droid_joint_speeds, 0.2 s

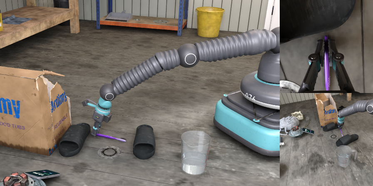R joints 24 94 28 -13 43 36, 799 -371 19, 19 -25 -95, -79 -62 0, 6. Torso joints 12. Camera 1367 1017 856, -46 -80 -39, -87 50 2

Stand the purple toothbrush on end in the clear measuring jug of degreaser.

[0.00, -0.12, 0.19, -0.01, -0.06, 0.02, 1.00, 0.000]
